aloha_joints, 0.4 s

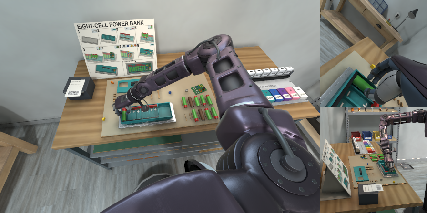R joints 85 37 -122 97 101 -12 -25, 480 -30 65, 6 13 -99, 33 93 14, 16, tips 13 25 104, 20 54 105, 5 54 105, -9 36 47, -18 35 43. Torso joints 704. Base. Camera 114 -35 613, 49 -25 -84, -46 -89 0
[1.480, 0.640, -2.124, 1.687, 1.762, -0.207, -0.436, 0.20, 0.013, 0.025, 0.104, 0.020, 0.054, 0.105, 0.005, 0.054, 0.105, -0.009, 0.036, 0.047, -0.018, 0.035, 0.043, 0.704, 0.000, 0.000, 0.000]

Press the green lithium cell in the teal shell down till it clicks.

[1.498, 0.671, -2.132, 1.713, 1.754, -0.217, -0.426, 0.23, 0.013, 0.024, 0.105, 0.020, 0.055, 0.105, 0.005, 0.054, 0.105, -0.009, 0.034, 0.052, -0.017, 0.033, 0.048, 0.704, 0.000, 0.000, 0.000]
